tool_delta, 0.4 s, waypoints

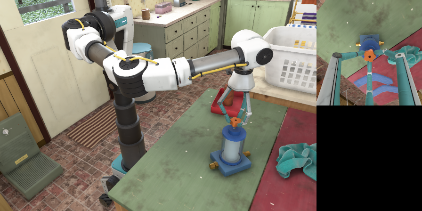R 249 540 672, -1 100 -1, 97 1 -22, 33, tips 0 -22 199, 22 12 199, -19 12 199. Camera 771, -4 56 83, 100 7 0

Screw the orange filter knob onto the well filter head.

R501500511500500500485t500519494i474483490m525485490
